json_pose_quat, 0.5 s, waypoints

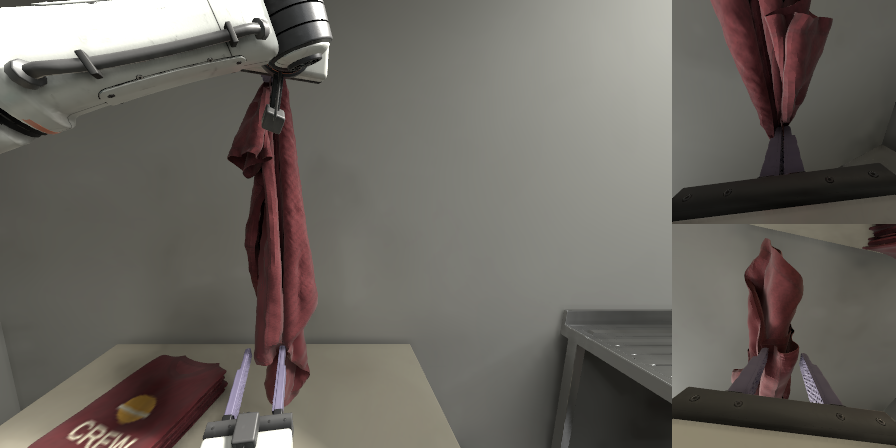R 599 103 276, 96 3 28, -3 100 0, 58. L 630 77 835, 93 25 26, -26 97 0, 3. Base. Head -5 8. Camera 162 -8 614, 99 -8 -14, -9 -100 0
{"right": {"position": [0.599, 0.103, 0.276], "rotation": [0.800, -0.012, 0.599, 0.013], "gripper": 0.058}, "left": {"position": [0.630, 0.077, 0.835], "rotation": [0.788, -0.081, 0.602, 0.102], "gripper": 0.003}, "base": [0.000, 0.000, 0.000], "head": [-0.086, 0.140]}

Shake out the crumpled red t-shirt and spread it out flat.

{"right": {"position": [0.599, 0.104, 0.276], "rotation": [0.800, -0.013, 0.600, 0.014], "gripper": 0.015}, "left": {"position": [0.630, 0.077, 0.836], "rotation": [0.789, -0.080, 0.601, 0.102], "gripper": 0.000}, "head": [-0.086, 0.143]}
